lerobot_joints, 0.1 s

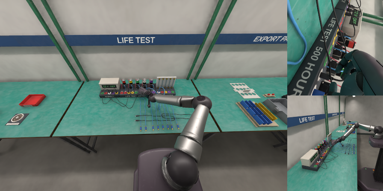R joints 34 86 64 90 -6 -23 -141, 734 136 79, 88 -16 -46, 19 98 3, 11, tips 17 28 107, 17 66 108, 6 43 74, -10 40 66, -21 39 60. Torso joints 701. Base. Camera 23 151 785, 67 -2 -74, -3 -100 0
{"j1.pos": 34.4, "j2.pos": 86.3, "j3.pos": 63.8, "j4.pos": 89.7, "j5.pos": -6.4, "j6.pos": -22.6, "j7.pos": -141.1, "grip.pos": 12, "thumb_x.pos": 17.1, "thumb_y.pos": 28.1, "thumb_z.pos": 106.9, "index_x.pos": 17.4, "index_y.pos": 65.6, "index_z.pos": 107.8, "middle_x.pos": 6.4, "middle_y.pos": 43.2, "middle_z.pos": 73.9, "ring_x.pos": -10.0, "ring_y.pos": 40.0, "ring_z.pos": 66.3, "little_x.pos": -21.1, "little_y.pos": 38.8, "little_z.pos": 59.8, "t1.pos": 700.7, "forward.pos": 0.0, "left.pos": 0.0, "turn_left.pos": 0.0}

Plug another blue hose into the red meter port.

{"j1.pos": 37.4, "j2.pos": 82.4, "j3.pos": 63.7, "j4.pos": 98.7, "j5.pos": -4.4, "j6.pos": -27.3, "j7.pos": -141.0, "grip.pos": 12, "thumb_x.pos": 17.1, "thumb_y.pos": 28.0, "thumb_z.pos": 106.9, "index_x.pos": 17.3, "index_y.pos": 65.3, "index_z.pos": 107.8, "middle_x.pos": 6.4, "middle_y.pos": 43.2, "middle_z.pos": 74.1, "ring_x.pos": -10.2, "ring_y.pos": 40.2, "ring_z.pos": 65.5, "little_x.pos": -20.8, "little_y.pos": 38.6, "little_z.pos": 59.8, "t1.pos": 700.7, "forward.pos": 0.0, "left.pos": -0.1, "turn_left.pos": 0.0}
